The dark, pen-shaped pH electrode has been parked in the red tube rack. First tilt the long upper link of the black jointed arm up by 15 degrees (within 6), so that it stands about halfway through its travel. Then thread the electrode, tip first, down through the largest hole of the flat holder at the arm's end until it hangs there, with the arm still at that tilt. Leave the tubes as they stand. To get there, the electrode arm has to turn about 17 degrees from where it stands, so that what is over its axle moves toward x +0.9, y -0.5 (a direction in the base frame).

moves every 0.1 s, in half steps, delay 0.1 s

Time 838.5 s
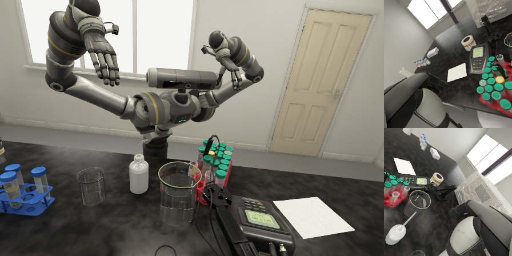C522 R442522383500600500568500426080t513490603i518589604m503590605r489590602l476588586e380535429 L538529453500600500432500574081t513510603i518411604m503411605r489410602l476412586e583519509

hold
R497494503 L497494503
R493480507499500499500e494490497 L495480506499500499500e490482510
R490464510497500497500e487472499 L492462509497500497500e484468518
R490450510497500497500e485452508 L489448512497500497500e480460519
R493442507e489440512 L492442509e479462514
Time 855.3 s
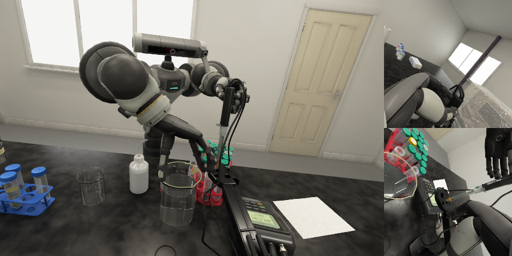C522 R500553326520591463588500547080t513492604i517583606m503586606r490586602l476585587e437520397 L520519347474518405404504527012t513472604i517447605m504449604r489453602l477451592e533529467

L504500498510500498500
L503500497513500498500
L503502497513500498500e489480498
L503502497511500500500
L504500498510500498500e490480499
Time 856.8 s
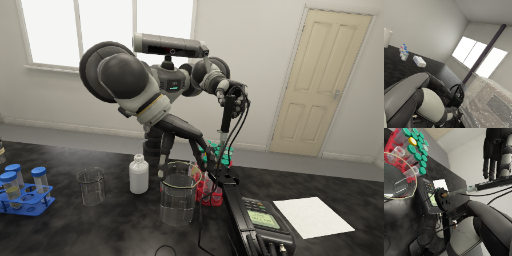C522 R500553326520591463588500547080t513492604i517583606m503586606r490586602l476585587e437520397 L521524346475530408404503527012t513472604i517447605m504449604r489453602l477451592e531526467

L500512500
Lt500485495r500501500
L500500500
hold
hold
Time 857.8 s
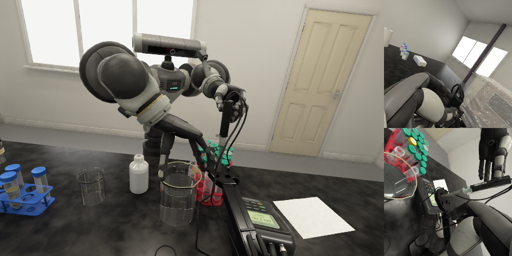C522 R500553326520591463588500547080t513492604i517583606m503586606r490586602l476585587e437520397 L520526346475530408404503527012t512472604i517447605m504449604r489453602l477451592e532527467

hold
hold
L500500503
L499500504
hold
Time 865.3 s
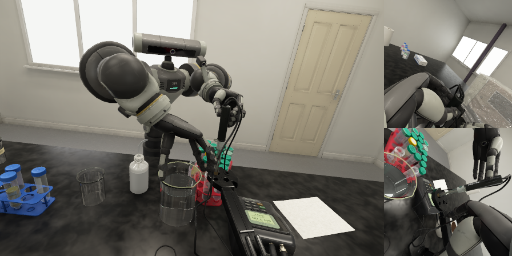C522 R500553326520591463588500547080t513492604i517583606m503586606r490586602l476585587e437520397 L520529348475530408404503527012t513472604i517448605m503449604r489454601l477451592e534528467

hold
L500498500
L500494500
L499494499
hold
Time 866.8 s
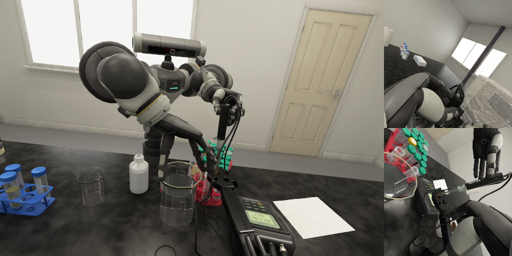C522 R500553326520591463588500547080t513492604i517583606m503586606r490586602l476585587e437520397 L519528350476526407404505526012t513472604i517448605m503449604r489454601l477451592e537529469

L494504530479500497500
L494508530477502495500
L495510526480502498500e526540510
L498508520484500499500e517540508
Le509524502
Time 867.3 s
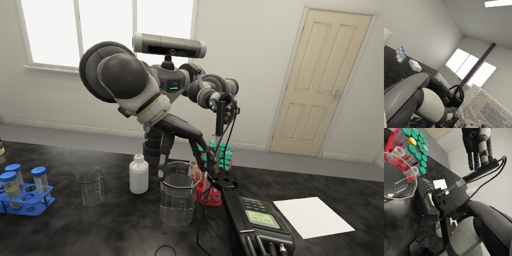C522 R500553326520591463588500547080t513492604i517583606m503586606r490586602l476585587e437520397 L518529357476509403404512525012t512472604i517448605m503449604r489454601l477451592e545537472

hold
L500500500
hold
hold
L500502500
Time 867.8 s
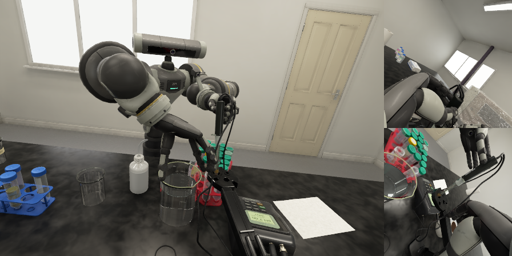C522 R500553326520591462588500547080t513492604i517583606m503586606r490586602l476585587e437520397 L518529357476508403404512525012t512472604i517448605m503449604r489454601l477451592e545538472

L501504499
L500508497
L500510497
L499508499
hold
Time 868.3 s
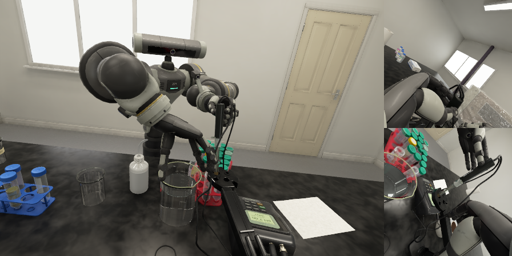C522 R500553326520591463588500547080t513492604i517583606m503586606r490586602l476585587e437520397 L518531357476509403404512525012t512472604i517448605m503449604r489454601l477451592e545539472

hold
Lt500486495m500505498r501501500
hold
L502498491504500501500
L504496484510500501500
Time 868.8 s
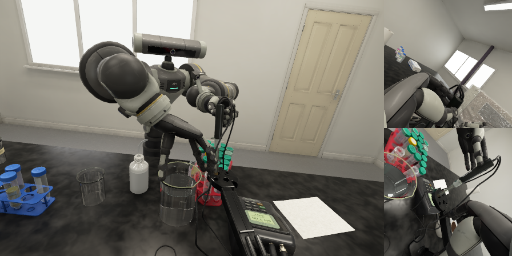C522 R500553326520591463588500547080t513492604i517583606m503586606r490586602l476585587e437520397 L518531356476510403404511525012t512472604i517448605m503449604r490454602l477451592e544538471

L505496480514500502500
L505500477516500504500
L505506477514500505500
L505512480513500504500e480488492
L504524487509500502500e486498495
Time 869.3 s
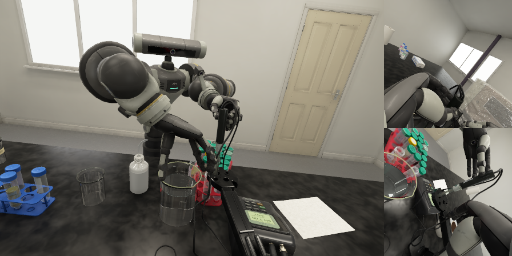C522 R500553326520591462589500547080t513492604i517583606m503586606r490586602l476585587e437520397 L520533350475521406404505526011t512472604i517448605m503449604r490454602l477451592e539535469

L502536491e493514496
L500548494e497524497
L501548496
L500536497
L499526499
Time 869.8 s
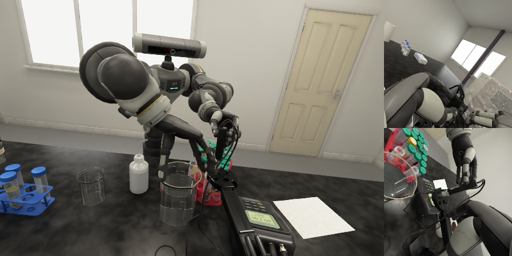C522 R500553326520591463588500547080t513492604i517583606m503586606r490586602l476585587e437520397 L520543349475523406404504526011t512472604i517448605m503449604r490454601l477451592e538540468

L499518499
L501514499
L501508499t502485495i500510497
hold
L500502500
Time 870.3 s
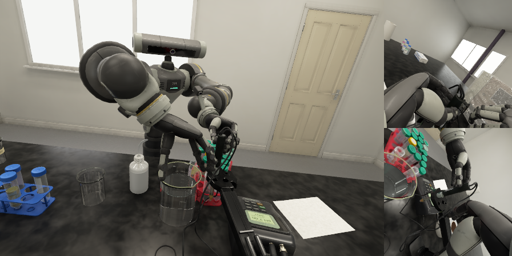C522 R500553326520591462588500547080t513492604i517583606m503586606r490586602l476585587e437520397 L520546349475523406404504526011t513472604i518448605m503450604r490454601l477451592e538542468

hold
hold
L500496500
L500494500
L500494500497500497500
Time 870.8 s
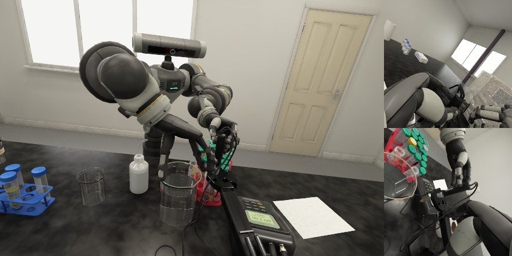C522 R500553326520591463588500547080t513492604i517583606m503586606r490586602l476585587e437520397 L520546349475523406404504526011t513472604i518448605m503450604r490454601l477451592e538542468

L500496500496500496500t500485495m501504498
L500500500496500496500
L500502500
L500506500
L500508500
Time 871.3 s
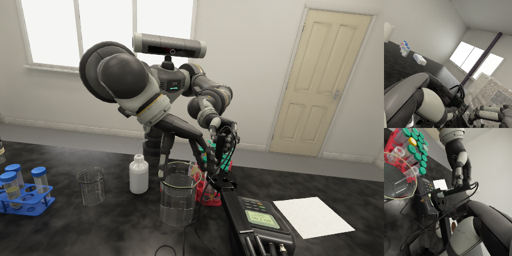C522 R500553326520591463588500547080t513492604i517583606m503586606r490586602l476585587e437520397 L520546349476521405404507526011t513472604i518448605m504450604r490455601l477451592e538543468

L500506500
hold
hold
hold
L500504500
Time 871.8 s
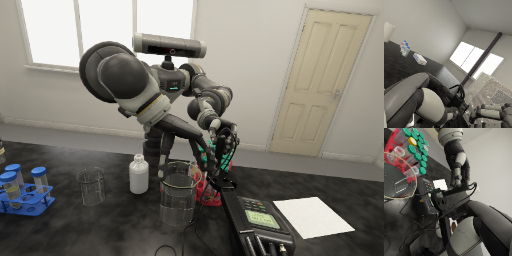C522 R500553326520591463588500547080t513492604i517583606m503586606r490586602l476585587e437520397 L520547349476521405404507526011t513472604i518448605m504450604r490455601l477451592e538543468

L500508500
L500512500e497516500
L500510500t499489497i500508498m500503499e497520500
L500506500t500496499i500503499m500501500
Lt500501500i500499500m500499500
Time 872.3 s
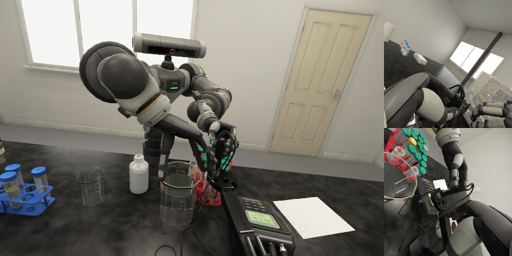C522 R500553326520591463588500547080t513492604i517583606m503586606r490586602l476585587e437520397 L520549349476521405404507526012t513473605i518447606m504449604r490455601l477451592e538546468

Lr500499500l500499500
Lt500501500i500499500m500499500r500498500l500498500
Li500499500m500498500l500498500
Lt500505500i500496500m500494501r500491500l500493500
Lt499506500i500495500m500494501l500490500
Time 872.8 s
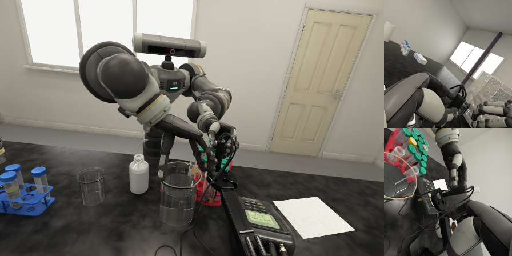C522 R500553326520591463588500547080t513492604i517583606m503586606r490586602l476585587e437520397 L520549349476521405404507526017t513475605i518445605m504446604r490451601l477448592e538546468

Lm500495501r500491501l500492500
Lr499494501l500495500
hold
hold
R497498500 Lr500499500
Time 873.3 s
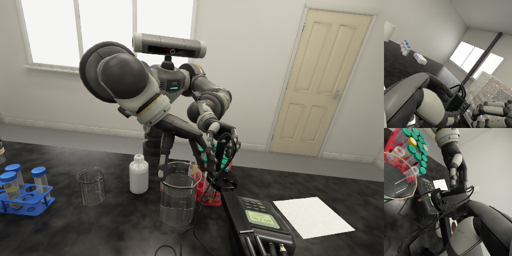C522 R500553326520591463588500547080t513492604i517583606m503586606r490586602l476585587e437520397 L520549349476521405404507526026t512480604i518441606m504442605r489441602l477439592e538546468

R486492503 L503498508
R473486508 L505494521t500501500m500499500r500499500l500499500
R454476515 L509490538
R443468518 L513486550t500501500i500499500m500499500r500499500l500499500
R448472515 L517476562t500505500i500496500m500495500r500495500l500496500e562492536
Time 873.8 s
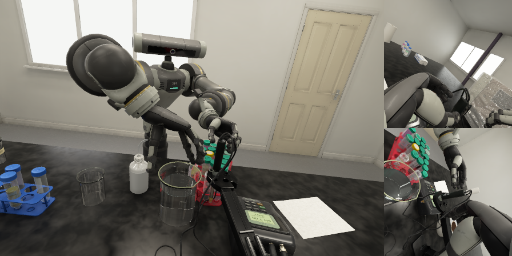C522 R491548329520590462589500547080t513492604i517583606m503586606r490586602l476585587e425517398 L522547356476521405404507526028t512481604i518441606m504441605r489440602l477438592e546547473

R465482511 L517466564t500501500i500499500m500499500r500499500l500499500e560496539
R483492506 L516464559t500504500i500496500m500496500r500496500l500496500e547516535
R493496502 L513468550t500501500i500499500m500499500r500499500l500499500e535520530
L510474536t500504500i500496500m500496500r500496500l500496500
L507484525t500507500i500494500m500494500r500494500l500493500
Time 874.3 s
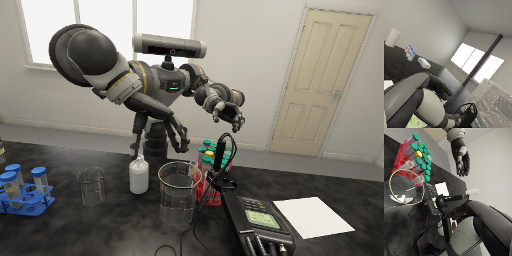C522 R486545330520591462589500546080t513492604i517583606m503586606r490586602l476585587e419516399 L526539371476521405404507526036t512485604i518437606m503436606r489436602l477434592e557548481

L503492514i500494500m500494500r500494500
hold
hold
hold
hold
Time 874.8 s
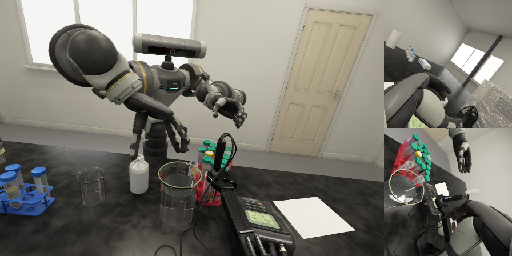C522 R486545330520591463588500547080t513492604i517583606m503586606r490586602l476585587e420516399 L526538373476521405404507526048t512491604i518431606m503431605r489430602l477428592e559548482

hold
hold
hold
hold
hold
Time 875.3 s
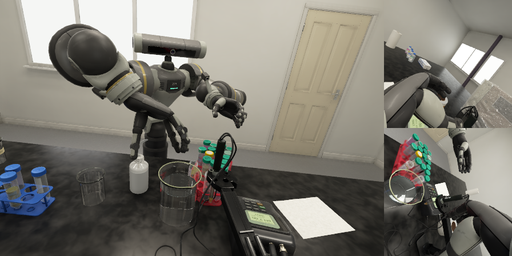C522 R486545330520591463588500547080t513492604i517583606m503586606r490586602l476585587e420516399 L526538372476521405404507526048t512491604i518431606m503430605r489430602l477428592e559548482

done
